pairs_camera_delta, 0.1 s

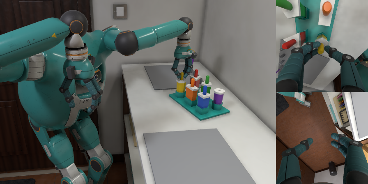R -167 38 754, -1 90 43, 95 14 -27, 48, tips 0 -33 145, 12 32 147, -12 33 146. L 208 -82 1214, 2 89 45, -86 25 -44, 12, tips 0 15 145, 12 -12 146, -12 -15 146. Base. Camera 1434, 1 -90 -44

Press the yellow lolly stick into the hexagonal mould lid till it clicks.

R: position x=+0 y=+0 z=+0 thumb thumb_x=+0 thumb_y=+0 thumb_z=+0 index index_x=+0 index_y=+0 index_z=+0 middle middle_x=+0 middle_y=+0 middle_z=+0 | L: position x=+0 y=-4 z=-2 grip=+18 thumb thumb_x=+0 thumb_y=+9 thumb_z=+0 index index_x=+0 index_y=-12 index_z=+0 middle middle_x=+0 middle_y=-8 middle_z=+0 | base forward=+0 left=+0 turn_left=+0.0
